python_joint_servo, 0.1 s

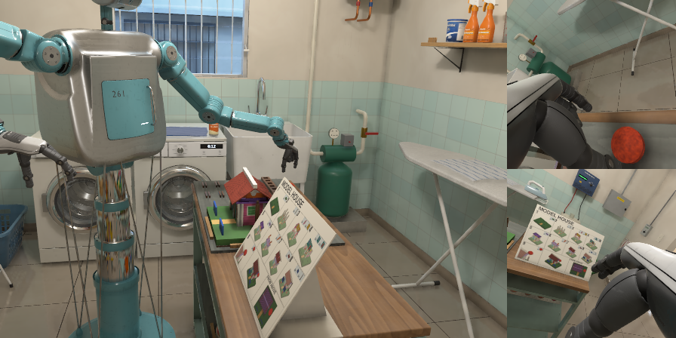R joints 3 112 -51 108 -148 -33 -117, 337 -431 1131, 16 36 -92, 88 38 30, 96, tips 15 -12 123, 21 106 124, 4 106 125. L joints 14 40 12 56 1 -64 67, 356 691 924, 0 0 -100, -7 -100 0, 52, tips 15 -1 124, 15 -93 126, 6 -44 74. Torso joints 497. Base. Camera 1279 -980 1450, -53 80 -27, 83 56 4
right.servo_j([0.048, 1.954, -0.891, 1.883, -2.581, -0.571, -2.050])
right.gripper.move(0.096)
right.move_thumb(0.015, -0.012, 0.123)
right.move_index(0.021, 0.106, 0.124)
right.move_middle(0.004, 0.106, 0.125)
left.servo_j([0.243, 0.695, 0.206, 0.975, 0.014, -1.116, 1.168])
left.gripper.move(0.052)
left.move_thumb(0.015, -0.001, 0.124)
left.move_index(0.015, -0.093, 0.126)
left.move_middle(0.006, -0.044, 0.074)
torso.move(0.497)
base.move(0.000, 0.000, 0.000)

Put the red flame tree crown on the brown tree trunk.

right.servo_j([0.049, 1.954, -0.893, 1.883, -2.580, -0.572, -2.052])
left.servo_j([0.245, 0.689, 0.215, 0.977, 0.006, -1.118, 1.162])
torso.move(0.493)
